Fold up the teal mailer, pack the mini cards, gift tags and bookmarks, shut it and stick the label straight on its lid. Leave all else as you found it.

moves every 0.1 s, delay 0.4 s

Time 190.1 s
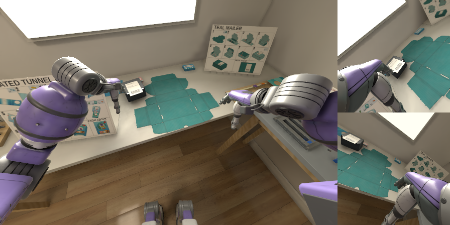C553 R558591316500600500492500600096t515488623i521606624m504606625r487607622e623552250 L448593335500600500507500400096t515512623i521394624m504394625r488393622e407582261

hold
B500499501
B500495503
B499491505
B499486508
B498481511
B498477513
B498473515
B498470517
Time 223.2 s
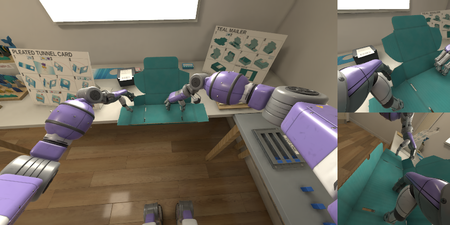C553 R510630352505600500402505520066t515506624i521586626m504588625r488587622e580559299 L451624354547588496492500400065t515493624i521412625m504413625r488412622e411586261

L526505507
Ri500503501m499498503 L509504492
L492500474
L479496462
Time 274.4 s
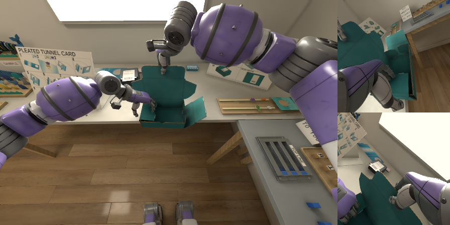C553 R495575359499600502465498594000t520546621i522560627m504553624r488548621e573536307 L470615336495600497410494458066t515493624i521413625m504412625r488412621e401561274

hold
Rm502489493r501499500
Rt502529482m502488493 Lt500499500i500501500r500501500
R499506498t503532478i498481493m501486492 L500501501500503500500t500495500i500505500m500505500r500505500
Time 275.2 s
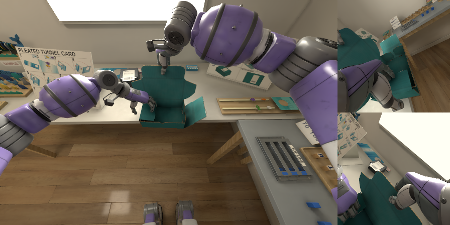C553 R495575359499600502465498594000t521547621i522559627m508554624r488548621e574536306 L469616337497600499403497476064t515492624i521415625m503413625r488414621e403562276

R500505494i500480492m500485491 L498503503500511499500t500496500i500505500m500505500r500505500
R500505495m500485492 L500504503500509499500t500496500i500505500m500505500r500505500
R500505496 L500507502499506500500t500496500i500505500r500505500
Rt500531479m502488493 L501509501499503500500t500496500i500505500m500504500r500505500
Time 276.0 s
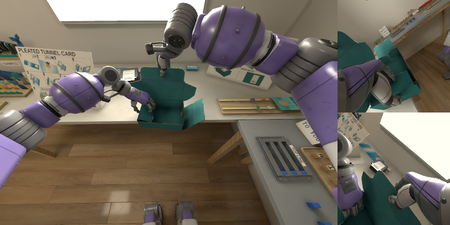C553 R495575356499600502465498594000t522547621i523560627m504552624r488547620e575537306 L469618339500600499400500499043t515482624i521426625m504422625r488426621e408563279

L500512500t501490498i500503499m500502499
L499511500t501491499i500504500
L499510500t501492499i500503500r500501500
L499510500t501491499i500503500r500502500
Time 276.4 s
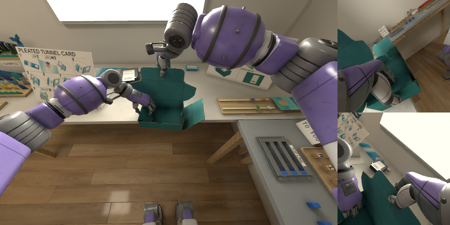C553 R495575356499600502465498594000t523547621i524560627m507553624r488545620e575537306 L470621339500600499400500499039t515482625i521430625m504425626r488431621e409565280

L498510500t501489498i500504499m500502500r500501500
L497509500t501489498i500504499
L497508500t501489498i500505499m500503500r500501500
Rt498531479m500486492 L497506500t501489498i500505499
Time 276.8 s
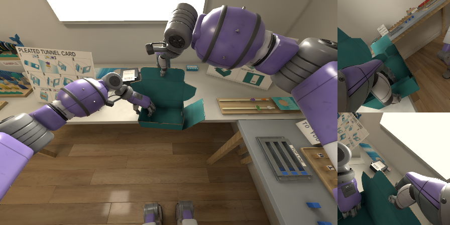C553 R495575356499600502465498594000t522548621i523560627m505552624r488546620e575537306 L469625339500600499400500499033t515478624i521434625m504428624r488431621e410566279

L497505501t501489498i500506499m500503500
Lt501489498i500506499m500503500r500501500
L499503500t501489497i500507498m500503499r500502500
Rt497531480i497480492m501487493r501498499 L499502500t501488497i499509498m500503499
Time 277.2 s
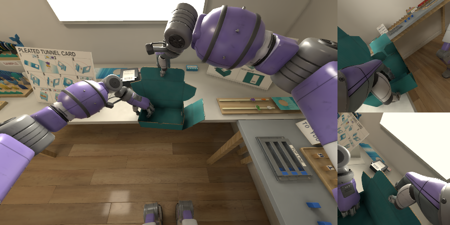C553 R495575356499600502465498594000t522548621i523560627m505552624r488546620e575537306 L468627339500600499400500499025t515473623i521437624m504430624r488433621e410567279

L499501500t501487496i499510497m500503499
Lt501486496i499511497r500503499
Rm497483490r500499500 L500500500t501484496m500503500
Lt501483495i500511497
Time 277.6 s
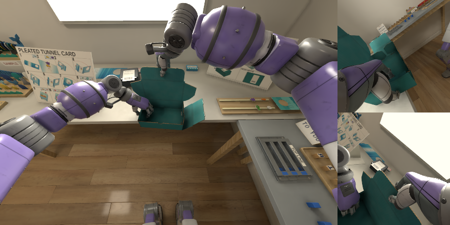C553 R495575356499600502465498594000t522548621i523560627m504552624r488547620e575537306 L467627339500600499400500499019t516469623i521438624m504434624r488434621e410567279

Lt502481494i500513496m500503499
Rm500486492 Lt502480493i500514495m500504499r500502500
Lt502479493i499515495m500505499
Lt502478492r500502500
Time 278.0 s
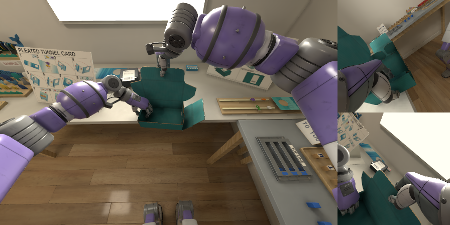C553 R495575356499600502464498593000t521547621i522560627m505552624r488546620e575537306 L467627339500600499400500499016t515468623i520439624m504436624r488436621e410567278

Lt502477491i499514495m501504499r500502500
Lt503475491i500514495m501504499r500502499
Lt503477491i500514495r500502499
Lt502476490i500515494m500504499r500502500
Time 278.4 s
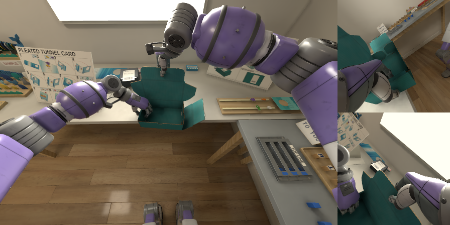C553 R495575356499600502465498593000t521547621i522560627m505552624r488546620e575537306 L466627339500600499400500499011t515467623i520443624m504439623r488437621e410567278

L502499500t502474489i499517493m500505498r500501500
R499505499499501500500 Lt503473488i499518492m500506498r500501500
L502499501t503472487r500502500
Rt496531480m500485491r500497499 Lt504471486i502519491
L502498502t504469485i503520491m500506497r500502500
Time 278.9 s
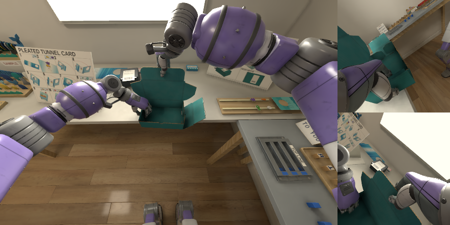C553 R495575356499600502464498593000t521547621i522560627m506553624r488547620e575537306 L466627339500600499400500499005t516463623i520445624m505442623r488440620e410567278

Lr500503499
Ri498480492m502488493
hold
Rm504489494 L502499501
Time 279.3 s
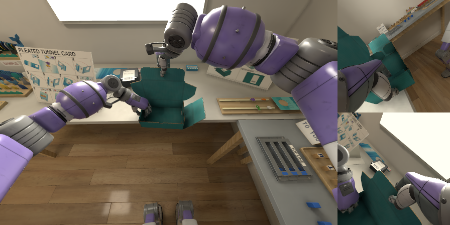C553 R495575356499600502465498594000t521547621i522560627m505553624r488547620e575537306 L466627339500600499400500499004t514463623i518445624m504443623r488441621e410567278

Lt503472487i501517492
L502501501t502476490i501514494m500504498r500502500
Rt496530480m500485491r501498499 L502503501t502480492i501512495m500503498r500501500
L502504501t501482494i499510496m500502499
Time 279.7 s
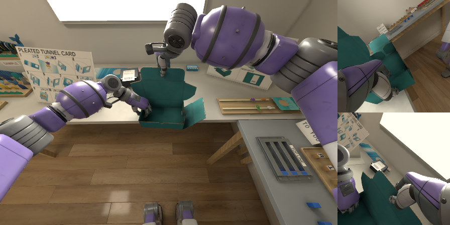C553 R495575356499600502465498594000t520547621i521560627m501552624r488547621e575537306 L466627339500600499400500499004t515463623i519445625m504443623r488442621e410567278

L502506501t501484494e501499501
Rm501486492r501496498 L501508500t500485495i499509497m500501500
L501509500t500486495i500508497
L501509500500500500500t500487496
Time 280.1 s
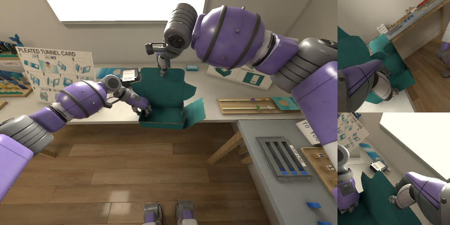C553 R495575356499600502465498594000t520547621i521560627m506553624r488547621e575537306 L466627339500600499400500499004t515464623i521445625m504443623r487442621e410567278

Li500507497
Lt500487496
Lt500487496i500506498
Lt500490498i500504499
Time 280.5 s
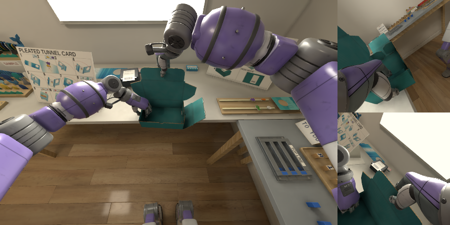C553 R495575356499600502465498594000t520547621i521560627m504553624r488547621e575537306 L466628339500600500400500499005t515464623i520446625m504443623r487442621e410567279

L500505500t500497499i500502500
L500504500t500501500i499500500m500499500r500499500
L500501500t500501500i500499500m500498500r500498500
L500499500t501502500i500498499m500497500r500497500
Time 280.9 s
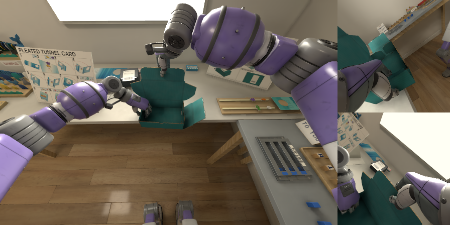C553 R495575356499600502465498594000t520547621i521560627m504553624r488547621e575537306 L466628339500600500400500499005t515465624i521446624m504443623r487442621e410567279

L499496500504499500500i500498499m500497500r500497500
Rt496529481i499479492 L499494499510498501500t501502499i500498499m500499500
L499492499515497501500i500499500
L500492499517497501500t499500500
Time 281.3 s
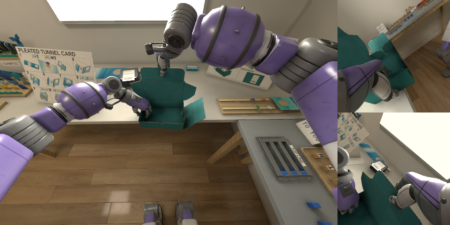C553 R495575356499600502465498594000t520548621i521560627m504553624r488547621e575537306 L466629339500600500400500499009t514467624i521444625m504442623r487441621e410567278

L500492500518497501500t500500501i500497501m500499501r500499500
L500493499519497501500t500500501i500496501m500498502r500498501
L500492499519497501500i500496501m500497502
L500493499519497501500t500501500i500497500
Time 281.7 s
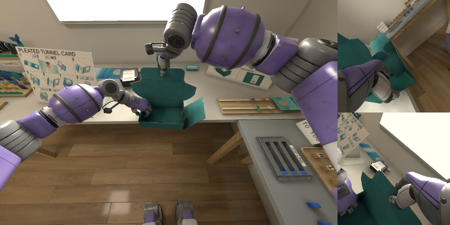C553 R495575356499600502465498594000t520547621i523560627m504553624r488547621e575537306 L466626339498599515400499496013t515469623i521442624m504440623r487439621e405567274

L500493500519497501500i500498500
L500494500518497501500m500499500
L500494499516497501500
L501495499514498501500
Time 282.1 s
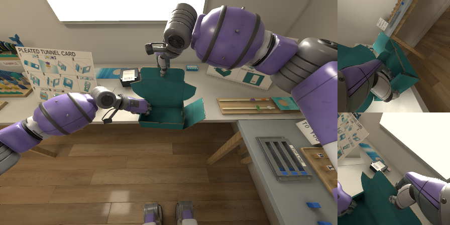C553 R495575356499600502465498594000t520547621i523560627m504553624r488547621e575537306 L466622340495591541400499491016t515469624i521438625m504438625r487437622e398566266

L500497500508499501500
hold
L499501501
L499502501500500500500
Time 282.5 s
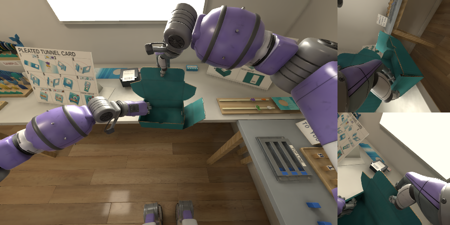C553 R495575356499600502465498594000t520547621i523560627m504553624r488547621e575537306 L466619340491578562401500486018t515470624i521437625m504437625r487437622e394569259

hold
Rt495529481i497480492r501495497 L500500500t500498500i500502500m500503500r500503500
L500500500t500495500i500504500m500505500r500505500
Lm500505500r500505500
